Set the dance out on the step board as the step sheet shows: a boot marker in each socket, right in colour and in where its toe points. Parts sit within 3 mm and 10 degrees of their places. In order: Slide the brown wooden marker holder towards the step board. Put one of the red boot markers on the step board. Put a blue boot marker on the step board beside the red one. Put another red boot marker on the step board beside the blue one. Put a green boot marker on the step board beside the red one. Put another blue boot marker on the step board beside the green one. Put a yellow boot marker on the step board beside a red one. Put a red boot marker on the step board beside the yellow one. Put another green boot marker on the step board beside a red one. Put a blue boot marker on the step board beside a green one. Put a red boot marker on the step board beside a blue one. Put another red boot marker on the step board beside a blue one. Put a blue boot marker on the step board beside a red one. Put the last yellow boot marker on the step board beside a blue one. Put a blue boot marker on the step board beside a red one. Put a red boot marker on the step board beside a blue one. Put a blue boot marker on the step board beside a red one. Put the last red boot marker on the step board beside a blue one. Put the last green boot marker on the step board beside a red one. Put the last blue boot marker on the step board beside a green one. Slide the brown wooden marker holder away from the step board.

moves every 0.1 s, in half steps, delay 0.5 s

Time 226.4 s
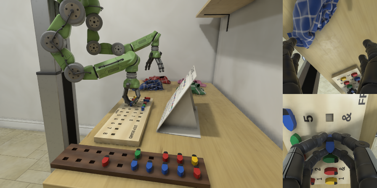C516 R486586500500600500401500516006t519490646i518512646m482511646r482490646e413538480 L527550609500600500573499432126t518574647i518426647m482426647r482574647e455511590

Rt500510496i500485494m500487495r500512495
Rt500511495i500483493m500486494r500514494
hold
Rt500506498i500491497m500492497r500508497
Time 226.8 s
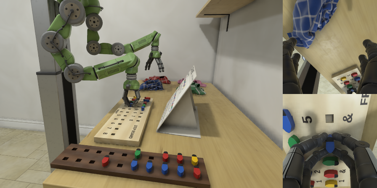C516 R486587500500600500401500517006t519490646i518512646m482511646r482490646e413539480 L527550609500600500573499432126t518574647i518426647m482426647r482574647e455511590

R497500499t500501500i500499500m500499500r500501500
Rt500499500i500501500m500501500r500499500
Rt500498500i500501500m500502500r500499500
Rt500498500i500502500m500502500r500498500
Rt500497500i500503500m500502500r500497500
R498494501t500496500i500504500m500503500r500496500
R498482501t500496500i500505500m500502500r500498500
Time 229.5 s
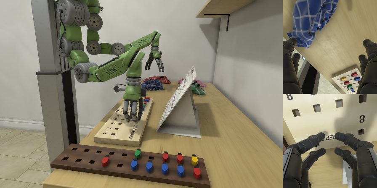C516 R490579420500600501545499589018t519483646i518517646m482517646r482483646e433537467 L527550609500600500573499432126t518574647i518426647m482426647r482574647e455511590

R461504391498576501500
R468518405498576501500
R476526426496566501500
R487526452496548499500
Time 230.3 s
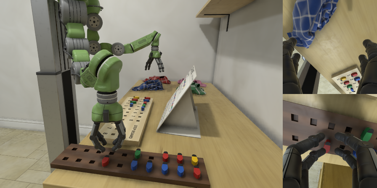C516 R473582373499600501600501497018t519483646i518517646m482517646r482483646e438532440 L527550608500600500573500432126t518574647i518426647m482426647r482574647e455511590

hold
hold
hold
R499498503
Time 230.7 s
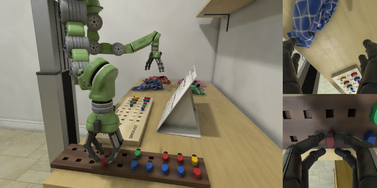C516 R473585370500600500599500483018t519483646i518517646m482517646r482483646e438532438 L527550608500600500573500432126t518574647i518426647m482426647r482574647e455511590

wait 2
R499510504t499502500i500498500m500499500r500501500
R499522504t499504500i500496500m500496500r500504500
R499516503t500504500i500496500
R498506501t500504500i500496500m500496500r500504500
Rt500504500i500496500m500496500r500504500
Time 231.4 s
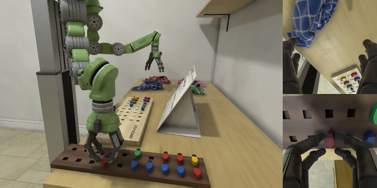C516 R473585370500600500599500483018t519483646i518517646m482517646r482483646e438532438 L527550608500600500573500432126t518574647i518426647m482426647r482574647e455511590

Rt500504500i500495500m500496500r500504500
Rt500499500i500501500m500499500r500504500
R499496503t500504498i500494497m500495498r500505498
R499484503t500508496i500488494m500489495r500511495
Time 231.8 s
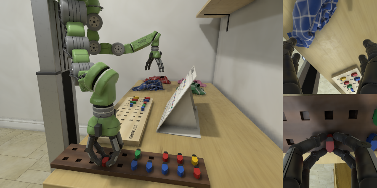C516 R473589370500600500599500483010t518488646i518513646m482514646r482487646e438533439 L527550608500600500573500432126t518574647i518426647m482426647r482574647e455511590

R498470501i500488495m500488495
R498456501
R499448504500498500500r500509496
R504452513500488500500t500508497i500488496r500510496
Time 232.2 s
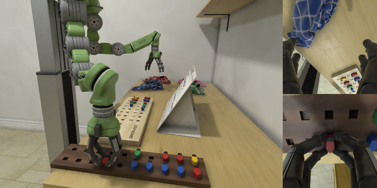C516 R473589370500600500599500483008t518489647i518513647m482513647r482489647e438533439 L527550608500600500573500432126t518574647i518426647m482426647r482574647e455511590

R510464526501472502500t500509497i500487495m500487495r500512495
R523476547501452502500t500510496i500485494m500486494r500514494
R538484566502434499500i500484493m500485493r500514493
R555492585502426499500t500510495
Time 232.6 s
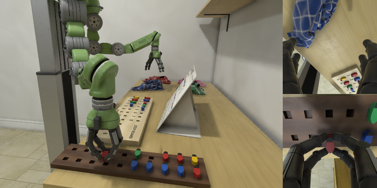C516 R473582370500600500599500483006t519490646i518511646m482511646r482490646e438532438 L527550608500600500573500432126t518574647i518426647m482426647r482574647e455511590

R567496598500424500500i500485493
R575498602500424500500
R577500603503424501500
R577500603503424501500
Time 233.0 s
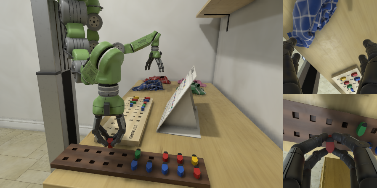C516 R477575378500600499599500511005t519490646i518511646m482511646r482490646e439531442 L527550608500600500573500432126t518574647i518426647m482426647r482574647e455511590

R575500602502424499500
R568500602502424499500
R562498602502424499500
R550498604502424499500
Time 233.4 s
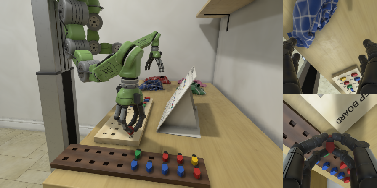C516 R495574402499600499572501570005t519490646i518511646m482511646r482490646e443532455 L527550609500600500573500432126t518574647i518426647m482426647r482574647e455511590

R538498605501426497500
R522498607501426497500
R503498608502424499500
R482500609502424499500
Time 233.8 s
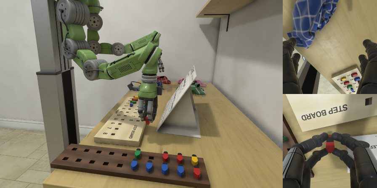C516 R511574424499600499521501598005t519490646i518511646m482511646r482490646e447531463 L527550608500600500573500432126t518574647i518426647m482426647r482574647e455511590

R460500611502424499500
R431498612503426501500
R408502613503426501500
R396514602503426501500
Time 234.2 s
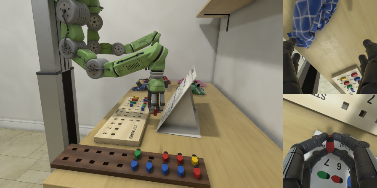C516 R517574448500600499464501593005t519490646i518511646m482511646r482490646e446531472 L527550609500600500573500432126t518574647i518426647m482426647r482574647e455511590

R395526586503428501500e393500507
R415536561503444501500e415502498
R442538535503464501500e443506493
R469524516503482501500
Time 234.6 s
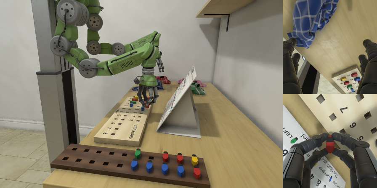C516 R503574473500600499419501558005t519490646i518511646m482511646r482490646e429532480 L527550609500600500573500432126t518574647i518426647m482426647r482574647e455511590

R489508506t499509496i501487495m501488495r501512495
Rt499507497i501490496m501491496r501509496
hold
hold
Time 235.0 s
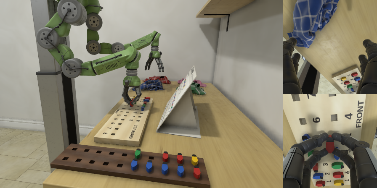C516 R485581487501600499402501519005t519490646i518511646m482511646r482490646e410533480 L526550609500600500573499432126t518574647i518426647m482426647r482574647e455511590

hold
R499500496
hold
hold
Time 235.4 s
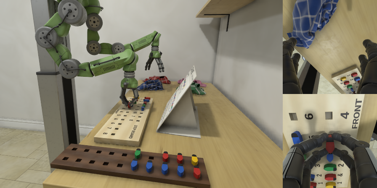C516 R484582488500600500401500516005t518490646i518511646m482511646r482490646e408533480 L527550609500600500573500432126t518574647i518426647m482426647r482574647e455511590

hold
R497500499
R499504496
R499508496
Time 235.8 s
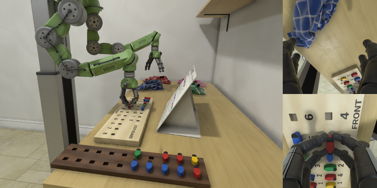C516 R484583488500600500401500516005t518490646i518511646m482511646r482490646e408533480 L527550609500600500573499432126t518574647i518426647m482426647r482574647e455511590

R499508498
R498510501
R498510501
R498510501i500488495m500489496r500510496
R498510501i500489496m500490497
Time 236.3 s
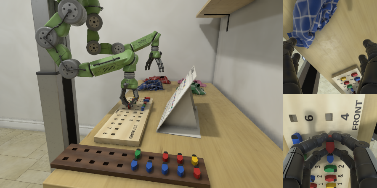C516 R484584487500600500401500517005t518490646i518511646m482511646r482490646e408534480 L527550609500600500573499432126t518574647i518426647m482426647r482574647e455511590

R498510501
R498508501
hold
Rt500508497i500487495m500488495r500511496
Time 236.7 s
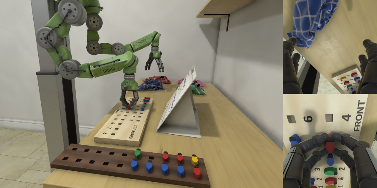C516 R484586487500600500401500516005t518490646i518511646m482511646r482490646e408535480 L527550609500600500573499432126t518574647i518426647m482426647r482574647e455511590

Rt500510496i500486494m500487494r500512495
Rt500511495i500484493m500485493r500514494
Rt500506498i500491497m500492497r500508497
Rt500501500i500499500m500499500r500501500
Rt500499500i500501500m500501500r500499500
